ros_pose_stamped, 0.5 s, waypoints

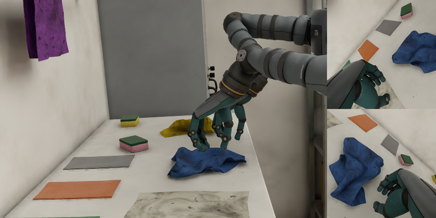R 351 -54 60, 1 1 -100, 100 0 1, 23, tips 15 28 124, 21 66 125, 4 66 125, -12 66 121, -27 68 109. L 395 208 113, -3 1 -100, -96 29 3, 28, tips 15 -26 124, 21 -68 125, 4 -68 125, -12 -69 121, -28 -71 109. Camera 380 1201 401, 13 -97 -19, -99 -11 -8
right_pose: {position: {x: 0.3509, y: -0.0541, z: 0.0600}, orientation: {x: -0.708, y: -0.706, z: -0.007, w: 0.003}}
right_gripper: {position: 0.0229}
right_thumb: {thumb_x: 0.0150, thumb_y: 0.0281, thumb_z: 0.1244}
right_index: {index_x: 0.0211, index_y: 0.0660, index_z: 0.1251}
right_middle: {middle_x: 0.0041, middle_y: 0.0660, middle_z: 0.1252}
right_ring: {ring_x: -0.0122, ring_y: 0.0664, ring_z: 0.1215}
right_little: {little_x: -0.0272, little_y: 0.0678, little_z: 0.1095}
left_pose: {position: {x: 0.3952, y: 0.2081, z: 0.1129}, orientation: {x: 0.595, y: -0.804, z: -0.013, w: 0.012}}
left_gripper: {position: 0.0275}
left_thumb: {thumb_x: 0.0149, thumb_y: -0.0256, thumb_z: 0.1241}
left_index: {index_x: 0.0209, index_y: -0.0681, index_z: 0.1252}
left_middle: {middle_x: 0.0039, middle_y: -0.0680, middle_z: 0.1254}
left_ring: {ring_x: -0.0121, ring_y: -0.0688, ring_z: 0.1213}
left_little: {little_x: -0.0277, little_y: -0.0707, little_z: 0.1094}

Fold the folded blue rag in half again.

right_pose: {position: {x: 0.3489, y: -0.0277, z: 0.0393}, orientation: {x: -0.645, y: -0.764, z: 0.006, w: -0.016}}
right_gripper: {position: 0.0204}
right_thumb: {thumb_x: 0.0146, thumb_y: 0.0285, thumb_z: 0.1249}
right_index: {index_x: 0.0210, index_y: 0.0644, index_z: 0.1256}
right_middle: {middle_x: 0.0041, middle_y: 0.0648, middle_z: 0.1257}
right_ring: {ring_x: -0.0122, ring_y: 0.0657, ring_z: 0.1215}
right_little: {little_x: -0.0271, little_y: 0.0669, little_z: 0.1094}
left_pose: {position: {x: 0.3951, y: 0.2081, z: 0.1126}, orientation: {x: 0.595, y: -0.804, z: -0.013, w: 0.012}}
left_thumb: {thumb_x: 0.0149, thumb_y: -0.0261, thumb_z: 0.1242}
left_index: {index_x: 0.0209, index_y: -0.0682, index_z: 0.1252}
left_middle: {middle_x: 0.0039, middle_y: -0.0677, middle_z: 0.1253}
left_ring: {ring_x: -0.0122, ring_y: -0.0687, ring_z: 0.1213}
left_little: {little_x: -0.0277, little_y: -0.0705, little_z: 0.1094}
